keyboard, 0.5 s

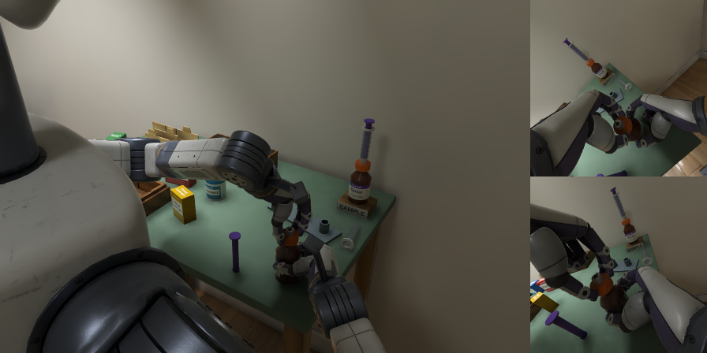R 55 559 637, -65 45 60, 68 -1 74, 44, tips 15 15 124, 24 74 125, 6 75 125, -10 43 56, -22 41 51. L 53 495 638, 1 100 0, -70 0 -72, 30, tips 15 -22 124, 24 -67 126, 6 -67 125, -10 -40 66, -21 -39 59. Base. Camera 608, 0 50 87, 100 -1 0

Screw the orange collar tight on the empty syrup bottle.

R> x15 L> f1 e51 x18 thumb 2 -20 -9 index -1 11 -5 middle -1 10 -5 ring 0 0 -4 little 1 -1 -4
